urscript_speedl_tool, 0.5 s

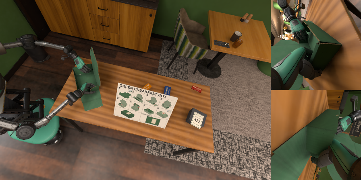R -266 1035 555, 77 59 26, -39 11 91, 8, tips 15 30 124, 22 54 126, 4 53 125, -12 54 122, -28 53 110. L -354 1028 764, 52 83 22, -31 -5 95, 38, tips 15 -20 125, 21 -73 125, 4 -73 125, -12 -73 122, -28 -75 109. Base. Camera 1065, 8 87 48, 100 -9 0

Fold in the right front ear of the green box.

speedl(in_tool([0.000, 0.000, 0.000, 0.00, 0.00, 0.00]), a=5) # right
rq_move(255) # right
set_thumb([0.008, 0.066, -0.025]) # right
set_index([-0.005, -0.033, -0.016]) # right
set_middle([0.001, -0.015, -0.008]) # right
set_ring([0.002, -0.015, -0.005]) # right
set_little([0.000, -0.002, 0.000]) # right
speedl(in_tool([0.000, 0.000, 0.000, 0.00, 0.00, 0.00]), a=5) # left
rq_move(156) # left
set_thumb([0.000, 0.000, 0.000]) # left
set_index([0.000, 0.003, 0.000]) # left
set_middle([0.000, 0.000, 0.000]) # left
set_ring([0.000, 0.000, 0.000]) # left
set_little([0.000, 0.000, 0.000]) # left
set_base([0.000, 0.000, 0.000])
